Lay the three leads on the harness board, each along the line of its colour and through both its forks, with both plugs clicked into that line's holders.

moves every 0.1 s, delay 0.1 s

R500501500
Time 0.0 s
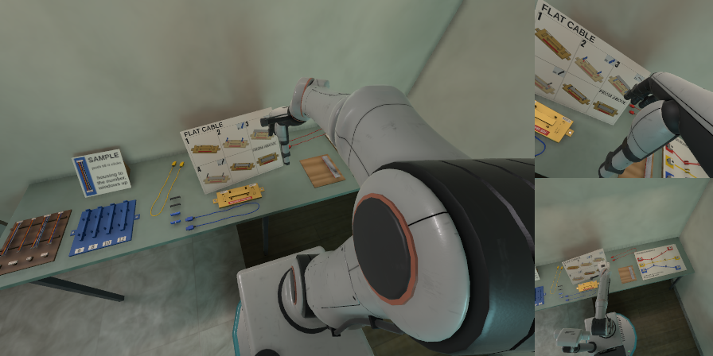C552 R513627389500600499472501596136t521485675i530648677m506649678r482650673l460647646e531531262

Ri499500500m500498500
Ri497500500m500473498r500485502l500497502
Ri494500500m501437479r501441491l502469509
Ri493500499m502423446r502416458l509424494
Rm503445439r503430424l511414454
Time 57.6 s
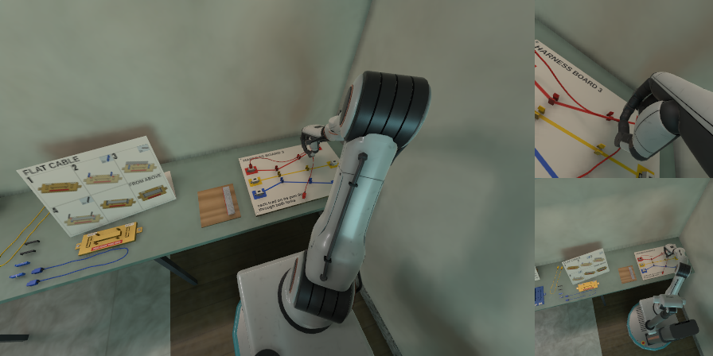C552 R549670424498600504465496594000t525557655i527574657m509564589r486561579l469559572e543542316

R515510504497485499500
R510512508498493500500
R504513510
R500513512500500500500
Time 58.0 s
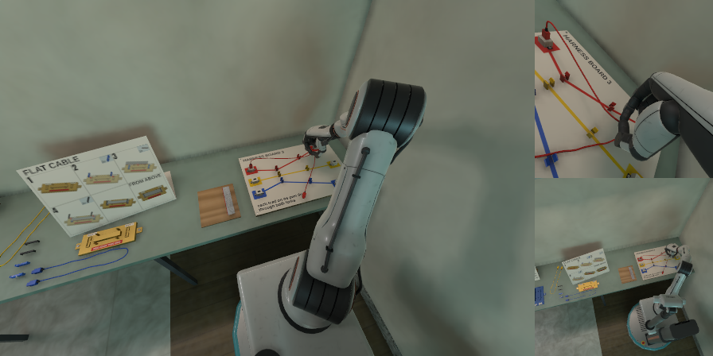C552 R555674425499600498445501583000t525557655i527574657m509564589r486561579l469559572e549549324

R497513513501499500500
R496513513501498500500
R496512513
R495511514501499499500
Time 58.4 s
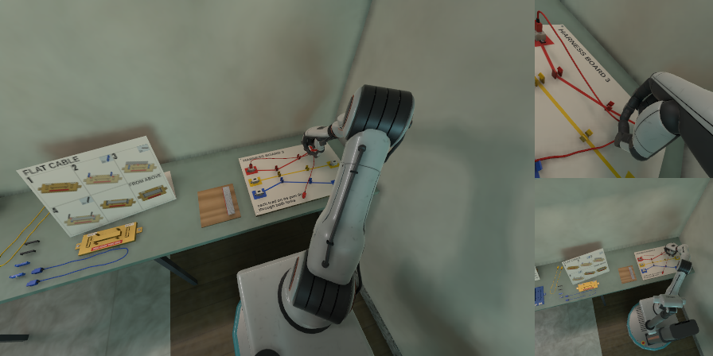C552 R555680432499600498443501582000t525557655i527574657m509564589r486561579l469559572e550556331

R494509513501498499500
R494508510
R496506507501499500500
R498504505
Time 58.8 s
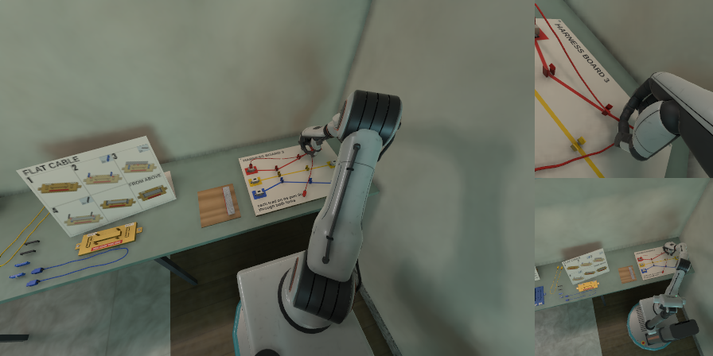C552 R553683436500600498441501581000t525557655i527574657m509564589r486561579l469559572e550559334

R498502504
R499501502501500500500
hold
hold
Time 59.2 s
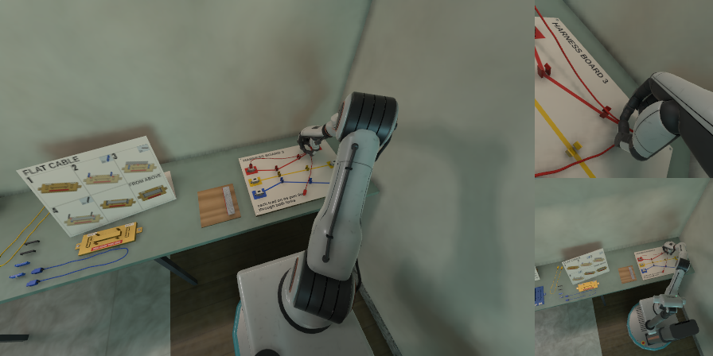C552 R552684439500600499441501581000t525557655i527574657m509564589r486561579l469559572e550560336

hold
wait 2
R500499500
hold
hold
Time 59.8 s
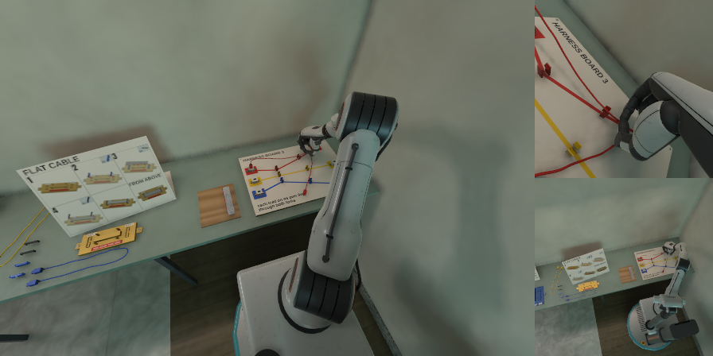C552 R552684439500600499441500581000t525557655i527574657m509564589r486561579l469559572e550560336

hold
R498501496
R497501494501500500500
hold
R500501498
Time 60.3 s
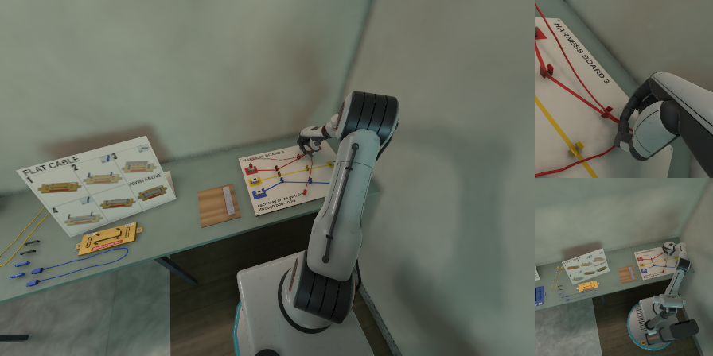C552 R551684437500600500441500581000t525557655i527574657m509564589r486561579l469559572e549559335

hold
hold
hold
R504500501
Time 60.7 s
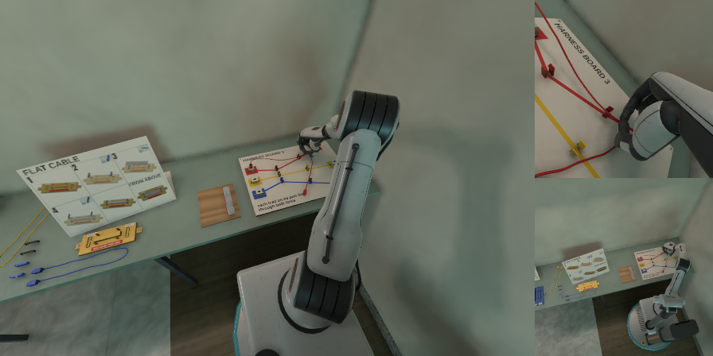C552 R551684437500600500441500581000t525557655i527574657m509564589r486561579l469559572e549559335

R507500502
R506500502
hold
hold
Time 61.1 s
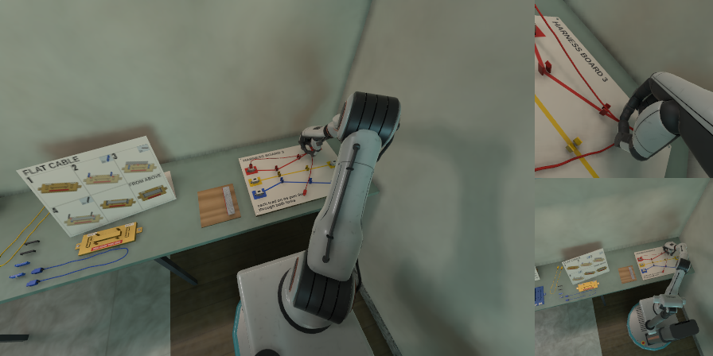C552 R553684438500600500441500581000t525557655i527574657m509564589r486561579l469559572e550560335

hold
R498502504
R496505508
R497510506
R499512501
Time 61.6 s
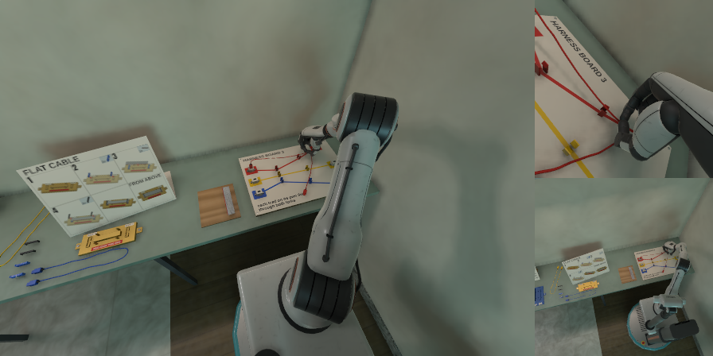C552 R552685440500600500441500581000t525557655i527574657m509564589r486561579l469559572e550562337

R499511500500500500500
R499510499
R499508497
R499505496
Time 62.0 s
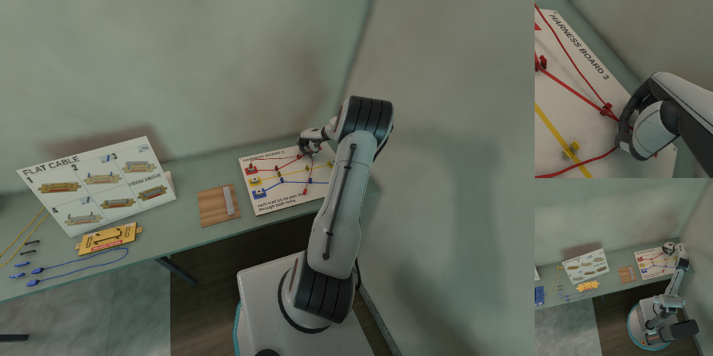C552 R552690440500600499441500581000t525557655i527574657m509564589r486561579l469559572e551564338

R496502494
R492501491
R489501492
R490501495
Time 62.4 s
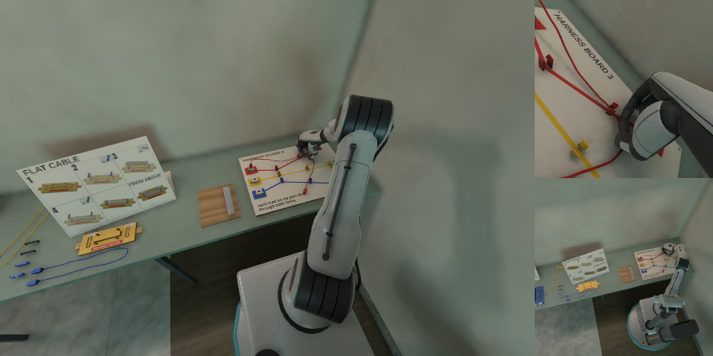C552 R550691437500600500441500581000t525557655i527574657m509564589r486561579l469559572e549562337

R494501497
hold
hold
hold
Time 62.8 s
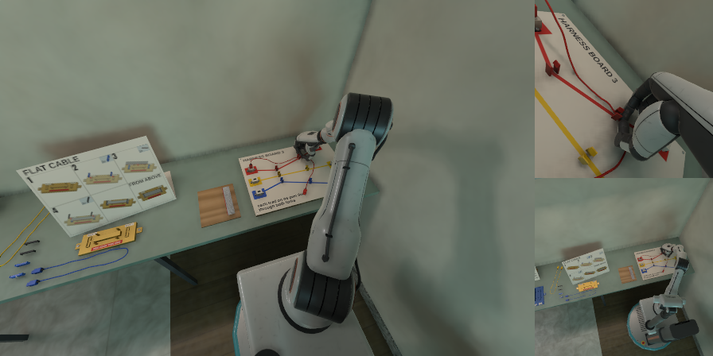C552 R547691437500600500441500581000t525557655i527574657m509564589r486561579l469559572e548561337

hold
hold
hold
hold
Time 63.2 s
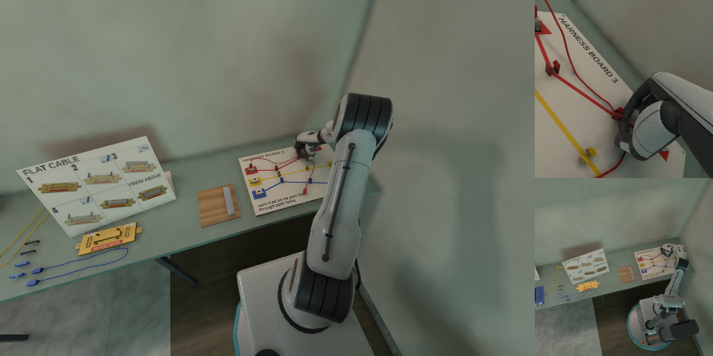C552 R548691436500600500441500581000t525557655i527574657m509564589r486561579l469559572e548561337

hold
hold
hold
hold
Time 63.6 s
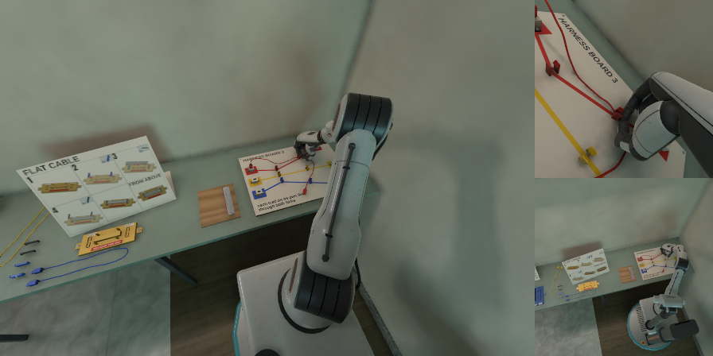C552 R548691436500600500441500581000t525557655i527574657m509564589r486561579l469559572e548561337

hold
R501500500t501506496i501494496m500500502r500500501l500500501
R502499501t500497498i499504498m500499508r500500505l500500504
R502499501t500487500i498514500m499498512r500497511l501497510
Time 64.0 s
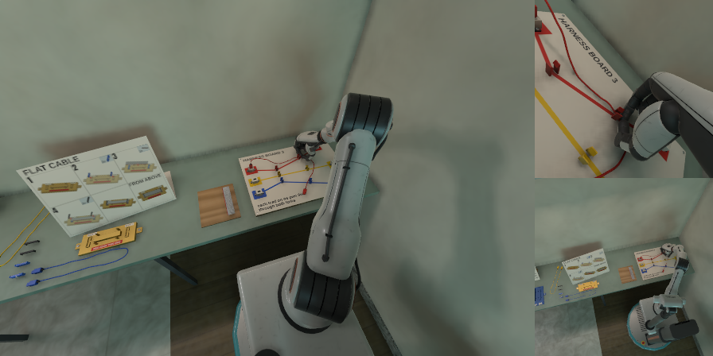C552 R548691437500600500441500581000t525557655i527574657m509564590r486561580l469559573e549561337

R502500501t500485501i497516500m499500510r500498507l501498506
R501498501t500488501i498512501m500499508r500499504l500499504
R500493500m500499505r500500503l500500502
R500484499m500500503
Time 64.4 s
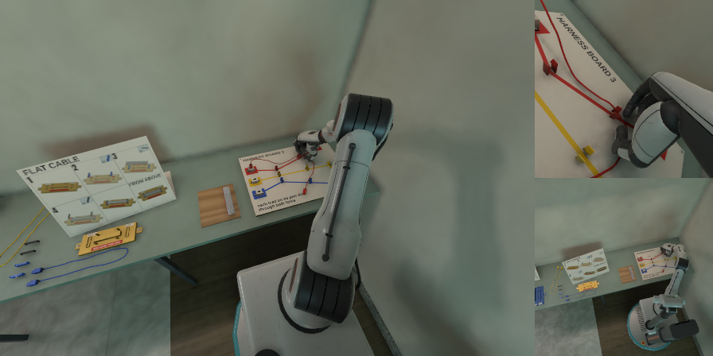C552 R548690437500600500441500581012t525543655i525590656m509562603r486558589l469557580e549561337

R497479498500501500500m500500502r500500503l500500502
R481480493500509500500r500499502l501500502
R464485486499516500500r500499502
R455486482499518500500l501499501
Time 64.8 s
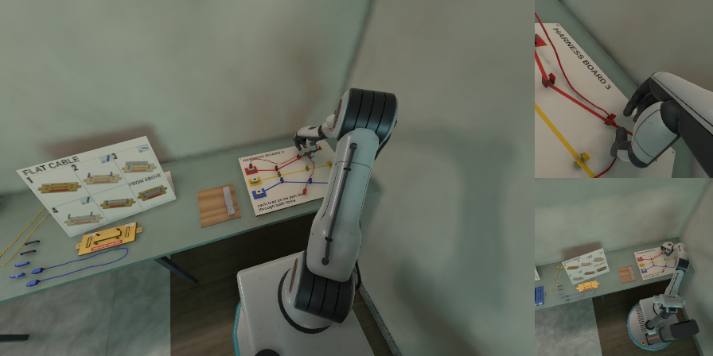C552 R543682435500600500449500586013t524542655i524591656m509561605r486558593l469557583e543553330

R458486483500517500500l500499501
R475492489501510500500
R491498495
R500501499499500500500
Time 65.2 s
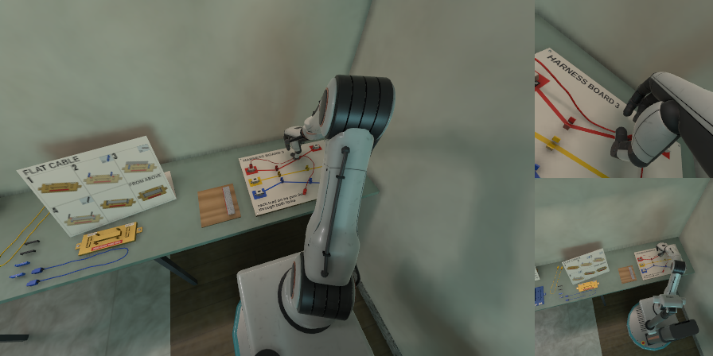C552 R529677430500600500467500594013t525542655i524591656m509561606r486557593l470556584e536546323

hold
hold
R496514497500498500500
R492526494501495500500
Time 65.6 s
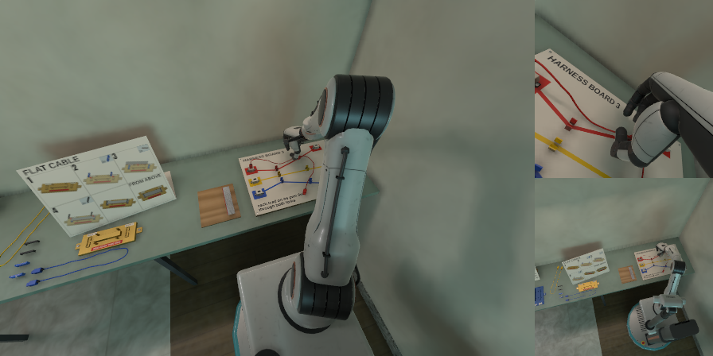C552 R529677430500600499467500594013t525542655i524591656m509561606r486557593l469556585e535546323

R490530491501494500500
R492525492501495500500
R495519495
R498514498
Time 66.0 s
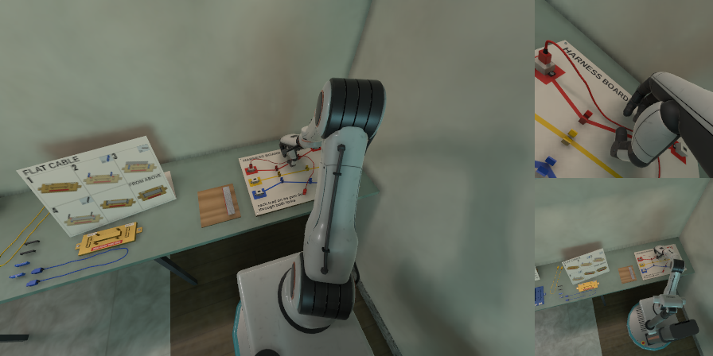C552 R525688427500600500460500592013t525542655i524591656m509561606r486557593l469556585e535549328

R500507500499500500500
hold
R500501499
hold
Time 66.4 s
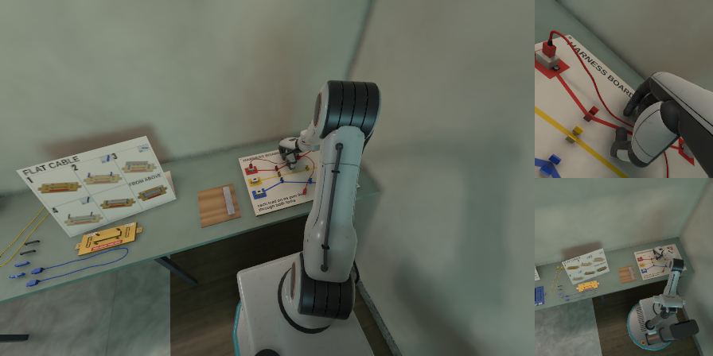C552 R525692426500600499459501591013t525542655i524591656m509561606r486557593l469556585e535551330

hold
hold
R500502500
R500503500
R500504499
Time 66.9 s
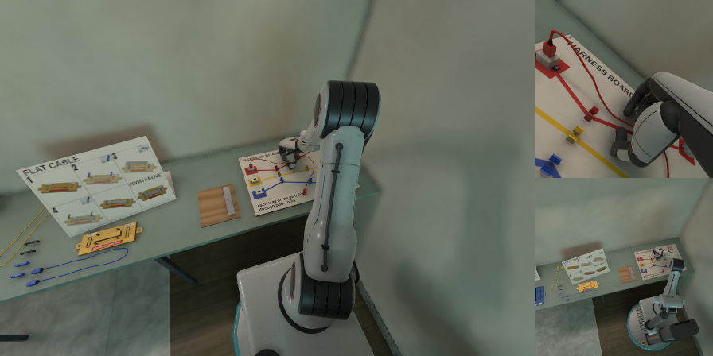C552 R525692427500600499459501591013t525542655i525591656m509561606r486557593l469556585e535551330

R500501499
Ri500501501
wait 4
Rt500503500i500498501
R500501499t500505500i500496501
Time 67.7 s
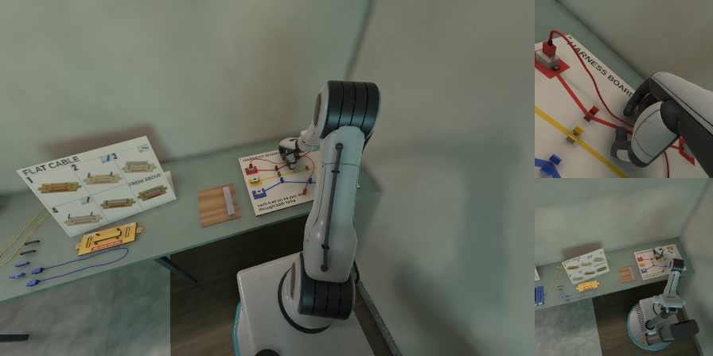C552 R525692426500600499459501591013t525542655i525591656m509561606r486557593l469556585e535551330

Ri500495500
Rt500503500i501495500
Rt500502500i501495500
Rt500502500i501495500
